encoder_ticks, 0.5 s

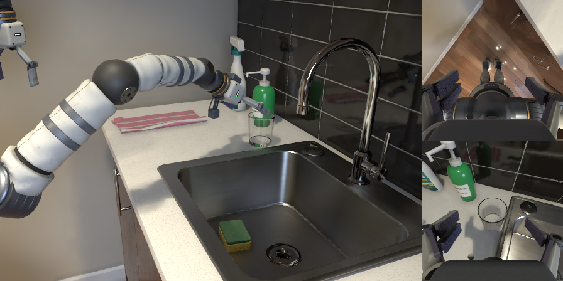R joints 165 31 3 63 -53 -28 32, 642 -510 1035, 73 -35 -59, -43 -90 0, 120. L joints 170 6 88 71 -35 -110 74, 280 -7 1143, 0 0 -100, 0 -100 0, 120. Torso joints 383. Camera -413 -841 1392, 85 37 -39, 40 -92 0
3929,2397,2088,2769,1443,1728,2413,120,3979,2119,3044,2853,1654,796,2888,120,383

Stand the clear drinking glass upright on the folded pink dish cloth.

3776,2413,2161,2618,1480,1732,2346,120,3979,2119,3044,2853,1654,796,2888,120,383
